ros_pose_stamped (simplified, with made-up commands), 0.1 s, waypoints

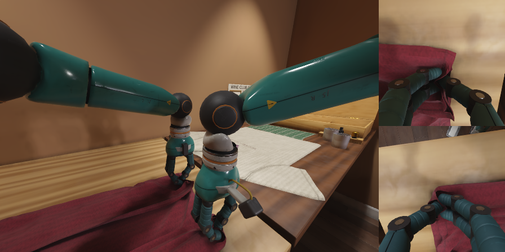R 403 -52 24, 0 0 -100, -46 89 0, 0, tips 0 -6 145, 12 3 146, -12 4 145. L 559 27 24, 0 -1 -100, 43 -90 1, 0, tips 0 3 146, 12 -8 147, -12 -7 147. Base. Head 0 14. Camera 201 0 288, 97 0 -24, 0 -100 0
right_pose: {position: {x: 0.4035, y: -0.0525, z: 0.0242}, orientation: {x: 0.236, y: -0.972, z: 0.001, w: 0.000}}
right_gripper: {position: 0.0000}
right_thumb: {thumb_x: 0.0000, thumb_y: -0.0059, thumb_z: 0.1445}
right_index: {index_x: 0.0115, index_y: 0.0030, index_z: 0.1459}
right_middle: {middle_x: -0.0115, middle_y: 0.0043, middle_z: 0.1448}
left_pose: {position: {x: 0.5589, y: 0.0268, z: 0.0235}, orientation: {x: 0.975, y: 0.222, z: -0.002, w: 0.003}}
left_gripper: {position: 0.0000}
left_thumb: {thumb_x: 0.0000, thumb_y: 0.0032, thumb_z: 0.1458}
left_index: {index_x: 0.0115, index_y: -0.0083, index_z: 0.1466}
left_middle: {middle_x: -0.0115, middle_y: -0.0070, middle_z: 0.1466}
base: {forward: 0.0000, left: 0.0000, turn_left: 0.000}
head: {pan: 0.001, tilt: 0.244}

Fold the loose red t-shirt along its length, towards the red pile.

right_pose: {position: {x: 0.4051, y: -0.0570, z: 0.0235}, orientation: {x: 0.235, y: -0.972, z: -0.001, w: 0.002}}
right_gripper: {position: 0.0011}
right_thumb: {thumb_x: 0.0000, thumb_y: -0.0164, thumb_z: 0.1440}
right_index: {index_x: 0.0115, index_y: 0.0160, index_z: 0.1459}
right_middle: {middle_x: -0.0115, middle_y: 0.0168, middle_z: 0.1458}
left_pose: {position: {x: 0.5600, y: 0.0230, z: 0.0230}, orientation: {x: 0.975, y: 0.222, z: -0.002, w: 0.001}}
left_thumb: {thumb_x: 0.0000, thumb_y: 0.0148, thumb_z: 0.1443}
left_index: {index_x: 0.0115, index_y: -0.0168, index_z: 0.1456}
left_middle: {middle_x: -0.0115, middle_y: -0.0166, middle_z: 0.1456}
base: {forward: -0.0003, left: 0.0002, turn_left: 0.000}
head: {pan: 0.001, tilt: 0.241}
